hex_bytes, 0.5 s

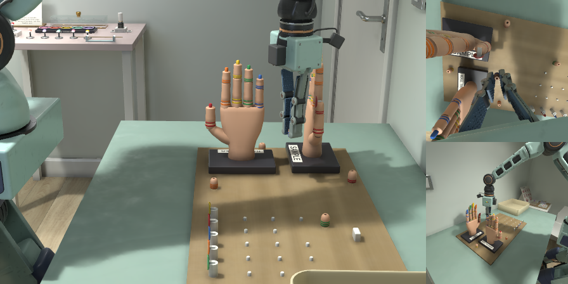R 157 418 1202, 1 100 0, 43 0 -90, 13. Base. Camera 546, 0 35 94, 100 0 0

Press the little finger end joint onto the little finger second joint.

76158532A8007F9B88FFF800800800
